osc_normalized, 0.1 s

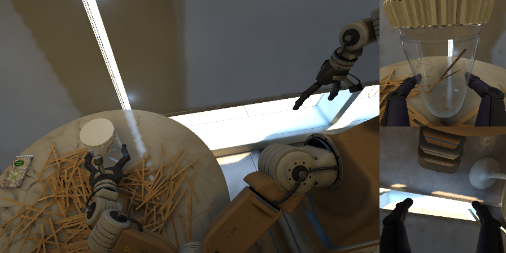R 289 36 176, 0 5 -100, -16 99 5, 122, tips 0 -70 146, 0 69 147. L 292 719 82, 96 7 -28, 7 -100 0, 85, tips 0 52 146, 0 -50 147. Camera -140 518 728, 59 -10 -80, -19 -98 -1

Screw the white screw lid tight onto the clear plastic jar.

[0.021, 0.086, 0.053, 0.063, -0.028, 0.172, -0.83, 0.000, 0.009, 0.000, 0.000, -0.009, 0.000, 0.036, -0.079, 0.052, 0.013, 0.001, -0.114, -0.12, 0.000, 0.000, 0.000, 0.000, 0.000, 0.000]
